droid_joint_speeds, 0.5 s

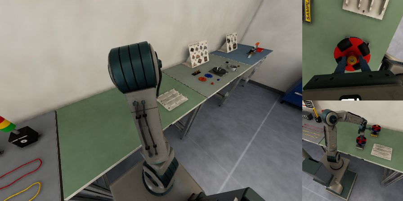R joints -13 14 -43 114 11 56 37, 437 -179 144, 0 -1 -100, -95 -31 0, 39. Torso joints 467. Base. Camera -10 100 633, 58 -44 -69, -60 -80 0

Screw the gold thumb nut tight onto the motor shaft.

[0.32, -0.06, 0.37, 0.01, -0.10, -0.02, -2.01, 0.64, 0.000, 0.000, 0.000, 0.000]
